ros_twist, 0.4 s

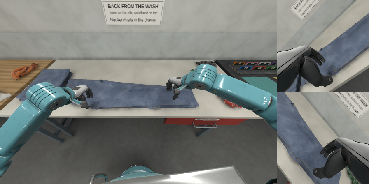R 471 -231 988, 0 0 -100, 100 9 0, 50, tips 15 14 124, 21 79 125, 4 79 125. L 463 219 987, 9 0 -100, -99 5 -9, 50, tips 15 -14 124, 21 -79 125, 4 -79 125. Base. Head -6 48. Camera 135 -8 1395, 67 -7 -74, -11 -99 0

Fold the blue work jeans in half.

right_twist: {linear: {x: 0.000, y: 0.000, z: 0.000}, angular: {x: 0.00, y: 0.00, z: 0.00}}
right_gripper: {position: 0.050}
right_thumb: {thumb_x: 0.000, thumb_y: 0.000, thumb_z: 0.000}
right_index: {index_x: 0.000, index_y: 0.000, index_z: 0.000}
right_middle: {middle_x: 0.000, middle_y: 0.000, middle_z: 0.000}
left_twist: {linear: {x: 0.000, y: 0.000, z: 0.000}, angular: {x: 0.00, y: 0.00, z: 0.00}}
left_gripper: {position: 0.050}
left_thumb: {thumb_x: 0.000, thumb_y: 0.000, thumb_z: 0.000}
left_index: {index_x: 0.000, index_y: 0.000, index_z: 0.000}
left_middle: {middle_x: 0.000, middle_y: 0.000, middle_z: 0.000}
cmd_vel: {linear: {x: -0.042, y: -0.251}, angular: {z: 0.279}}
head: {pan: 0.00, tilt: 0.00}
